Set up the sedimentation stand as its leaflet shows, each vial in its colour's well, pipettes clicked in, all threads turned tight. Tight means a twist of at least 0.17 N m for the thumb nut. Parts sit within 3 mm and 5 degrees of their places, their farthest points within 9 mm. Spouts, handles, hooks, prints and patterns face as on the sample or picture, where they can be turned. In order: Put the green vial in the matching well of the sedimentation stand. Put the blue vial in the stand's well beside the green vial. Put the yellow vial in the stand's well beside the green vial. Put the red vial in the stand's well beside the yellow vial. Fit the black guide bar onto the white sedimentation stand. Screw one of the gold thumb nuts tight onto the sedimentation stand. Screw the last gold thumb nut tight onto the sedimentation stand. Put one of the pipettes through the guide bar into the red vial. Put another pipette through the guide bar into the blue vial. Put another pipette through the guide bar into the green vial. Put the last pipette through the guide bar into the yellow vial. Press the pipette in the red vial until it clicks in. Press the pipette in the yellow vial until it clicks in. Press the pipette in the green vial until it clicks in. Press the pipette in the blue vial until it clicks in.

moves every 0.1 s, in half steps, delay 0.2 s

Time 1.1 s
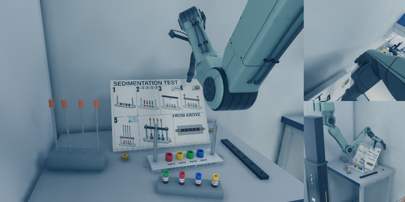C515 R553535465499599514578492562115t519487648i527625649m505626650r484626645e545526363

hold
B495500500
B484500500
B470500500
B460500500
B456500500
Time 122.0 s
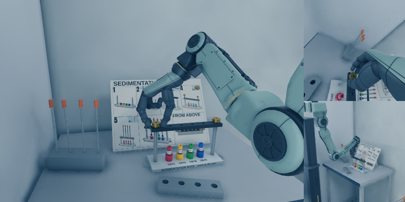C515 R504561398500600500402500519029t520532649i531580650m508581650r487548579e555536320

hold
hold
hold
hold
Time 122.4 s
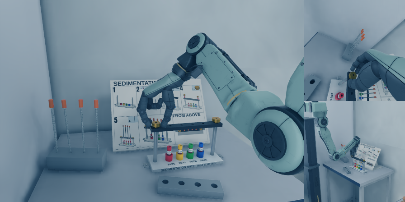C515 R504562398500600500402500519029t520532649i531580650m508581650r487548579e555536320

R501498497t500504500i500496500m500497500
Rt500506500i500494500m500495500
Ri500494500
R501500502t500500499i500494500m500495500
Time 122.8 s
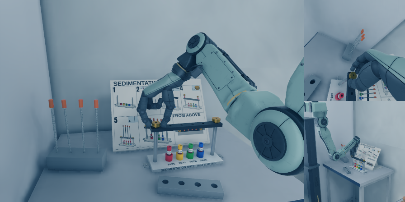C515 R504562398500600500402500519025t520534649i531578650m508579650r487548579e555536320

Ri500493500m501500500
Rt500509498i499496499m500497499
Rt502523494i498491496m500492496r500500497
R501500502502506499500t503534489i497486494m499486494r500500496
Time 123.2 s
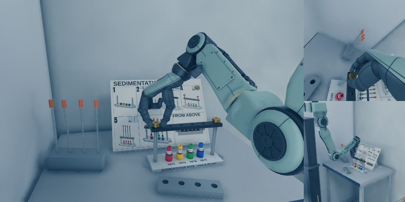C515 R504562398499600500402500519021t520534648i532572651m508576650r487548579e555536320

R499500503502536499500t503535486i497484493m499485493
R499500503500566500500i497483493m499485493r500500497
R499500503500576500500t504533487r500500497
R499500503502576499500m499484493r500500497
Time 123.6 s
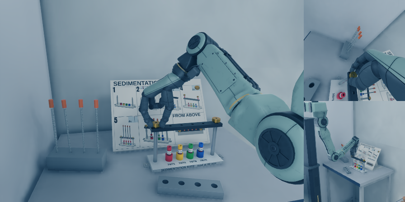C515 R505562398500600500407500536016t519538648i531572650m508575649r487548576e556537317

R500500504502574499500t507533487r500501497
R500498504501572502500i496485494r500501497
R503498505503556501500
R503498505502528499500t511533487r500501497
